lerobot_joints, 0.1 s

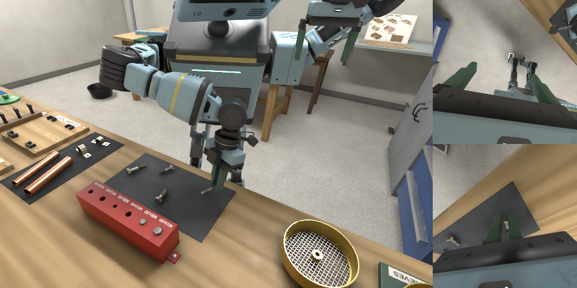R joints 132 1 -106 88 -91 82 -47, 508 35 40, 21 -15 -97, 72 69 5, 14. L joints 28 129 43 116 -38 99 -132, 323 287 352, 0 0 -100, 0 -100 0, 110. Torso joints 354. Base. Camera 968 60 504, -81 -5 -58, -8 100 2
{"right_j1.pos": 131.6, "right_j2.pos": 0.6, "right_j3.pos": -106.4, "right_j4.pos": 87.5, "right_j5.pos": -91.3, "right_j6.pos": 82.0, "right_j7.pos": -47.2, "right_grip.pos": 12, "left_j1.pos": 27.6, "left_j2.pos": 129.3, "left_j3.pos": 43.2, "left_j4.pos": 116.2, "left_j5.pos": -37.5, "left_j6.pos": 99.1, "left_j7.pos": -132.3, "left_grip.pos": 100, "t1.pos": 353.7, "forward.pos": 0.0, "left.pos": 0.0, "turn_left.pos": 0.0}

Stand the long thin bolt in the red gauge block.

{"right_j1.pos": 135.1, "right_j2.pos": 2.8, "right_j3.pos": -107.2, "right_j4.pos": 90.7, "right_j5.pos": -93.5, "right_j6.pos": 84.3, "right_j7.pos": -30.7, "right_grip.pos": 0, "left_j1.pos": 27.6, "left_j2.pos": 129.3, "left_j3.pos": 43.2, "left_j4.pos": 116.2, "left_j5.pos": -37.5, "left_j6.pos": 99.1, "left_j7.pos": -132.3, "left_grip.pos": 100, "t1.pos": 353.7, "forward.pos": 0.0, "left.pos": 0.1, "turn_left.pos": 0.0}
